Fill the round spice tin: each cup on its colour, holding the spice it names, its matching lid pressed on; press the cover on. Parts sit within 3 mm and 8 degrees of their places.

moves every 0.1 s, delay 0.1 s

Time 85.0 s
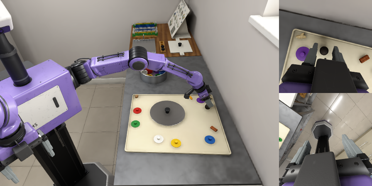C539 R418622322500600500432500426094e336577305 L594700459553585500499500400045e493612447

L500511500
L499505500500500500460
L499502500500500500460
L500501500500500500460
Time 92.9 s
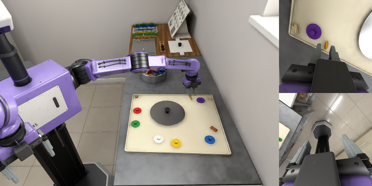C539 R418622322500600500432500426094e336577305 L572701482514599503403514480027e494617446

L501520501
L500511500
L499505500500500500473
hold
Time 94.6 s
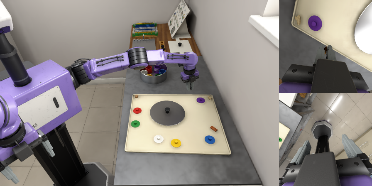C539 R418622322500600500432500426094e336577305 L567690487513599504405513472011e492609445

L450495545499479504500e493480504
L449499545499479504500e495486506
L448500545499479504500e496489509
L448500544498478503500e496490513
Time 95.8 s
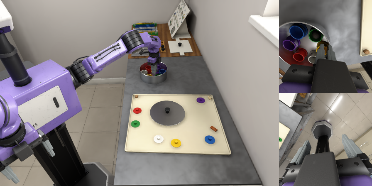C539 R418622322500600500432500426094e336578305 L514688532501600501451501413011e487596460

L483500514499493501500
L492500507
hold
hold
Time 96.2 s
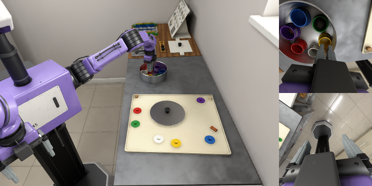C539 R418622322500600500432500426094e336577305 L508688537500600500458500409011e486597465

hold
L500511500
L500522500
L500529500
L500527500
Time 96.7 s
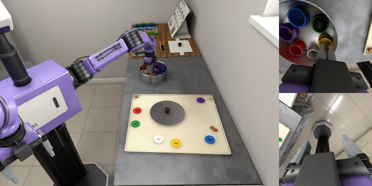C539 R418622322500600500432500426094e336577305 L508693537500600500458499409011e486599466

L499521500
L499514500
L499507500
hold
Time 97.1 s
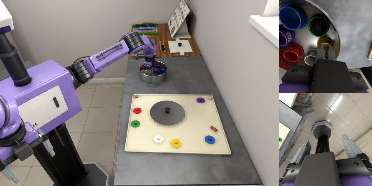C539 R418622322500600500432500426094e336577305 L508700538500600500458500409011e487602469

hold
hold
L500500500500499500510
L500500500500499500509
hold
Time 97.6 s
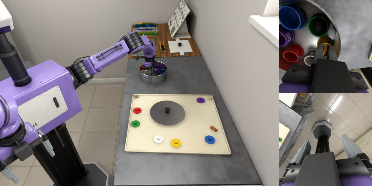C539 R418622322500600500432500426094e336577305 L508701538500600500458500409021e487602469

hold
L500490500
L500473500e498489490
L498463495501497500500e497482483
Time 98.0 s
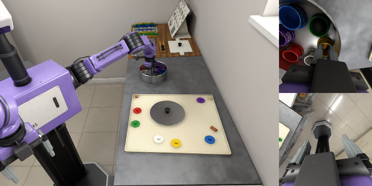C539 R418622322500600500432500426094e336577305 L508700538500600500459500409020e487602469

L493465487501490499500e497480476
L490476480501483499500e498483472
L488488476502479499500
L487498475502477500515
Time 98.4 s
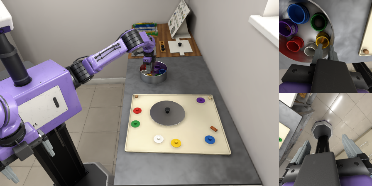C539 R418622322500600500432500426094e336577305 L506688534501600501468501405020e486595461

L487503474502476500500
L486504474502476500500
L486504474502477501500
L486505474501477501500
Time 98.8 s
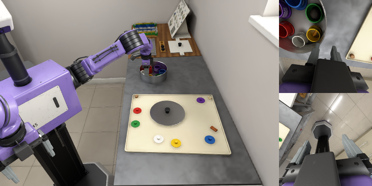C539 R418622322500600500432500426094e336577305 L502688525501600505497505400035e486592451

L486506474501477501500e498500474
L487507474502477500500e498501473
L486508474502477501500e498502473
L486508474502477501500e497501475
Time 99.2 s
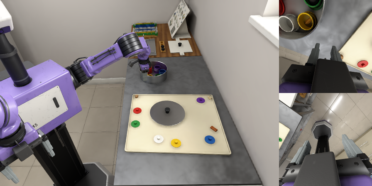C539 R418622322500600500432500426094e336578305 L497690516499600507525507403035e485592441

L486509474502477501500e496502477
L486510473501477501500e495502477
L486511473501476501500
L485511473501476502500
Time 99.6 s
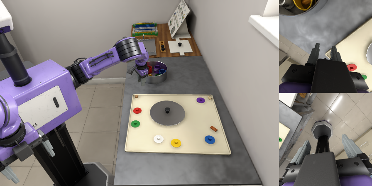C539 R418622322500600500432500426094e336577305 L492693506496600509552510415035e483592432

L485511474501477502500
L486511475501478502500
L488510477501480502500
L490508482501484501500
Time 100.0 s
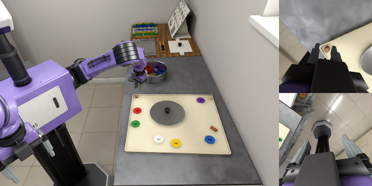C539 R418622322500600500432500426094e336578305 L487698497491599508574512433035e481593426

L493505487501489501500e497502490
L496503492500494501500e499503494
Le500503496
hold
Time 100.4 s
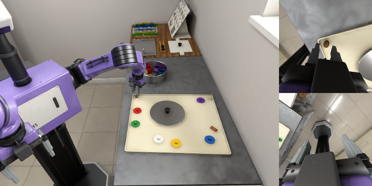C539 R418622322500600500432500426094e336578305 L484700492488599508583514446035e480594422

L500500500
hold
hold
L499508500500496500500
L499515501500492500500
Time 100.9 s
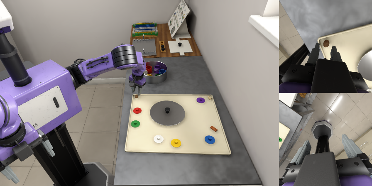C539 R418622322500600500432500426094e336578305 L484700491488599508583514447035e480594421

L499520501
L499519500
L499514500500499499500
L500508500500500499465
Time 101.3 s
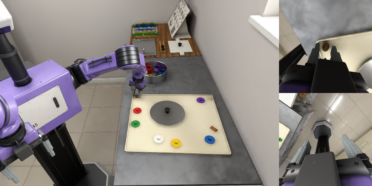C539 R418622323500600500432500426094e336578305 L484707491487599507587514453035e483597425

L500503500
L500501500500500500500
hold
hold
hold
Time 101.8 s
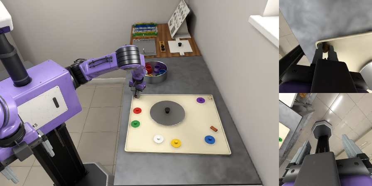C539 R418622322500600500432500426094e336578305 L484708492488599507587514453019e484597426

hold
L500486500e495495492
L501470501e489488487
L506454508500503500500e485482488
L512449517499506499500e488482497
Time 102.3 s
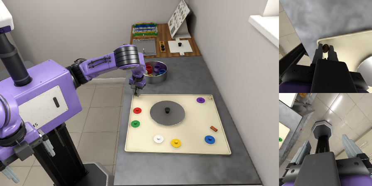C539 R418622323500600500432500426094e336577305 L484702492488599507587514453019e482596423

L524459532499511499500
L534474544498516498500
L541489553498519498500e518505545
L543497556498520497500e519510550
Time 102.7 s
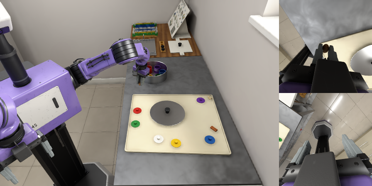C539 R417622322500600500432500426094e336578305 L493688503491599506579511440019e481591427

L543499556498520497500e517513553
L542499556498520497500e513515555
L542499555498520497500
L543500555498520497500
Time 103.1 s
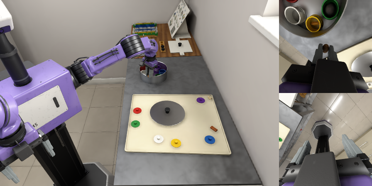C539 R418622322500600500432500426094e336577305 L508688523495600504563507422019e487595446

L543500555498520497500
L543501555498519497500
L538500550498517497500
L533500542498515497500
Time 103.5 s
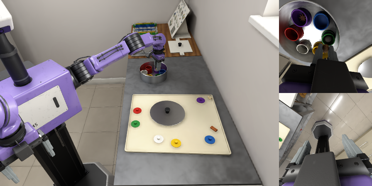C539 R418622322500600500432500426094e336577305 L523688542498600501543502410019e487603468

L523500530499511498500
L515500519500507498500
L507499510
L503499504500502499500
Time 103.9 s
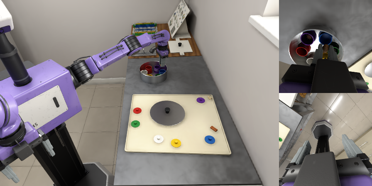C539 R418622323500600500432500426094e336577305 L531688552500600500531500405019e483613486

hold
hold
hold
L500511500
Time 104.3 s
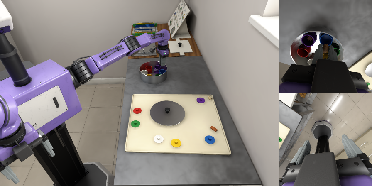C539 R418622322500600500432500426094e336577305 L532688553500600500530500405019e482615487

L500522500
L500530500
L500529500
L500522500
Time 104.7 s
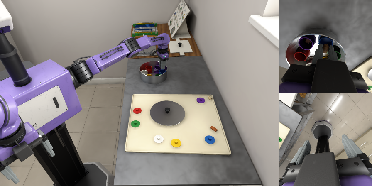C539 R418622322500600500432500426094e336577305 L532695553500600500530500405019e482618489

L500514500
L500507500e500506499
Le501504498
hold
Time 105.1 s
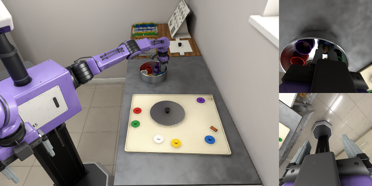C539 R418622322500600500432500426094e336577305 L532701553500600500530500405019e482621490

hold
hold
L500500500500500500510
L500499500500500500509
hold
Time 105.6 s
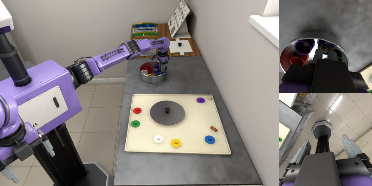C539 R418622322500600500432500426094e336577305 L532701553500600500530500405025e482622489

hold
L500497500
L500483500
L501467497
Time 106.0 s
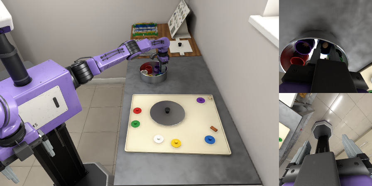C539 R418622322500600500432500426094e336577305 L532700553500600500530500405028e482622489

L508463481501499498500
L515470463501498496500
L522484447502498494500
L526495440502498494525e514474444
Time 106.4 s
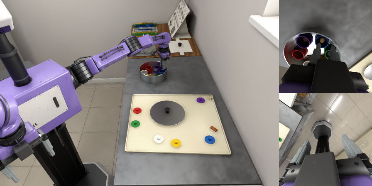C539 R418622323500600500432500426094e336577305 L534690547503600501531500405028e485612482

L528502437502498493500e512482444
L528505437502497493500
L527506437502497493500
L527505437502498494500
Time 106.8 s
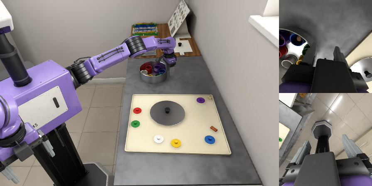C539 R418622322500600500432500426094e336578305 L544689526511599504533500406053e489604462

L527505437503498494500e501496453
L528506437503498493500e499500452
L528506437503498493500e497502454
L528506437502498493500e495504457
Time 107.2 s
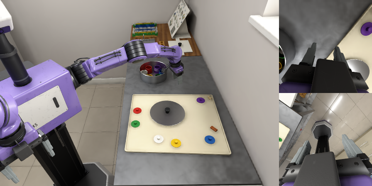C539 R418622322500600500432500426094e336577305 L554691503519598508536501407053e490602445

L527506437502498493500e494507459
L527506437502497493500e493510460
L527506437502497493500e492513462
L528506437503498493500e492516464
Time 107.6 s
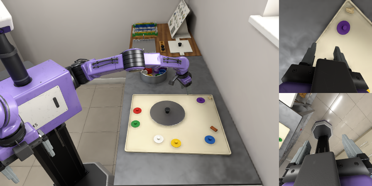C539 R418622322500600500432500426094e336578305 L564693481527595512539500408053e488604429

L528507437503498493500e491519466
L528506437503498493500e491523468
L527506437503498493500e491526471
L528506437503498493500e492529476
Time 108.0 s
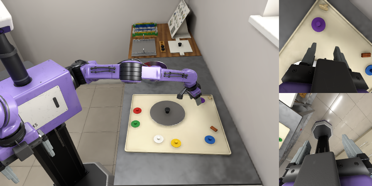C539 R418622322500600500432500426094e336577305 L574695459535592516542500409053e485611417

L528505437503498493500e494530482
L527505438503498493500e496534487
L525506442503498493500
L522506449502498494500
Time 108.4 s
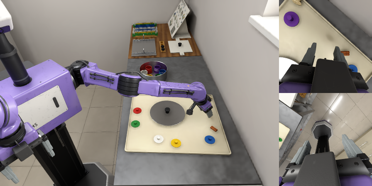C539 R418622322500600500432500426094e336577305 L584697436542588521545500411053e483622410

L517503462502499495500
L511502475
L506501488501500498500
hold
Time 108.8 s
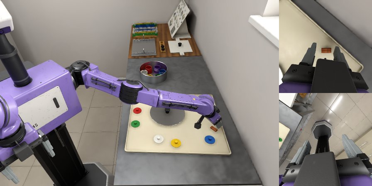C539 R418622322500600500432500426094e336578305 L590699421546585525546501411053e484631411

hold
L500499500
hold
L500501500
L500511501
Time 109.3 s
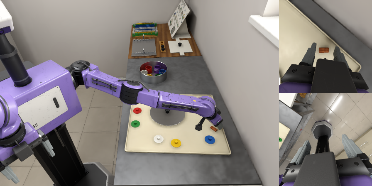C539 R418622322500600500432500426094e336578305 L591699420547585525546500411053e484632411

L501521501
L501523501
L501519501
L500511500
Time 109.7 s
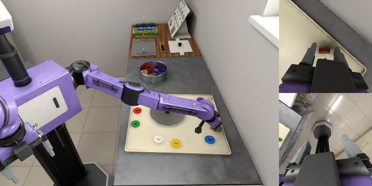C539 R418622322500600500432500426094e336578305 L591705420547585525546501411053e485636414

L499506500499500500460
L500502499499500500460
L500501500500500500464
L500501500500500500500
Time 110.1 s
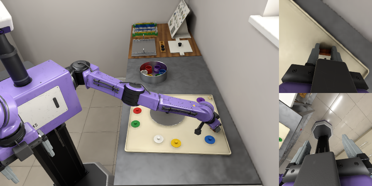C539 R418622322500600500432500426094e336578305 L591708420547585525546500411035e485638415

hold
hold
hold
L500487500
L499471501
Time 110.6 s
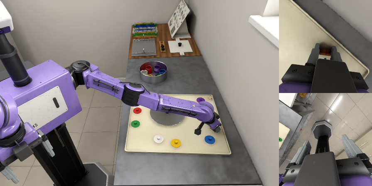C539 R418622322500600500432500426094e336578305 L591708420547585525546500411035e485638415

L496454507500498500500
L490448517500495500500e489465479
L482457533500490500500e486466480
L474471547500485500500e487473482
